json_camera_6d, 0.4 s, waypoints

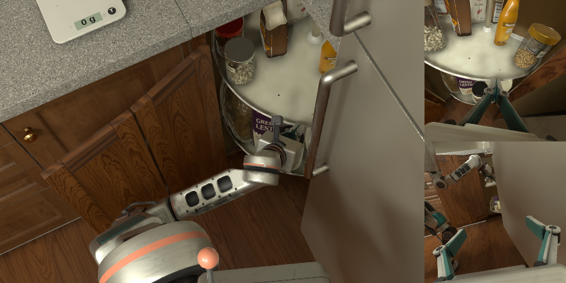R 356 638 1321, -23 -84 49, 97 -26 1, 144. L 226 -31 1477, 44 -37 82, 88 36 -31, 0. Camera 1724, -8 -42 -90
{"right": {"position": [0.356, 0.638, 1.321], "rotation": [-0.120, -0.478, -0.870, 0.966, -0.260, 0.010], "gripper": 0.144}, "left": {"position": [0.226, -0.031, 1.477], "rotation": [0.178, -0.858, -0.482, 0.879, 0.359, -0.313], "gripper": 0.000}}

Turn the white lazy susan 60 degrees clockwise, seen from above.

{"right": {"position": [0.356, 0.638, 1.321], "rotation": [-0.120, -0.478, -0.870, 0.966, -0.260, 0.010], "gripper": 0.144}, "left": {"position": [0.209, -0.039, 1.489], "rotation": [0.148, -0.864, -0.481, 0.903, 0.316, -0.291], "gripper": 0.000}}
